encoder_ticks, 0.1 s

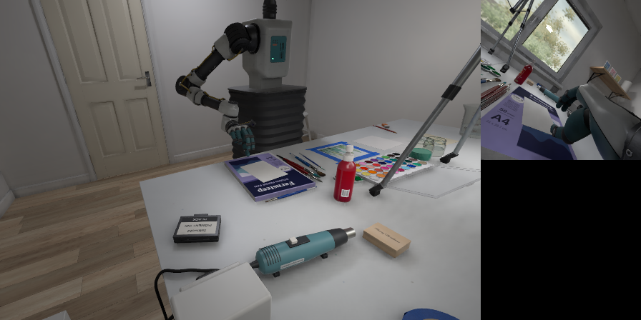R joints -46 36 132 106 34 -77, 315 -306 808, 72 -13 -68, 67 -13 73, 35, tips 15 22 124, 24 71 125, 7 72 125, -10 41 66, -21 39 59. Torso joints 323. Camera 1019 -703 1108, -82 42 -39, 47 88 -4
1524,2456,3551,3259,2436,1167,35,15,22,124,24,71,125,7,72,125,-10,41,66,-21,39,59,323

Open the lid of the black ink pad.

1550,2512,3538,3257,2509,1242,36,15,21,124,24,72,125,7,73,125,-10,41,66,-21,39,59,323
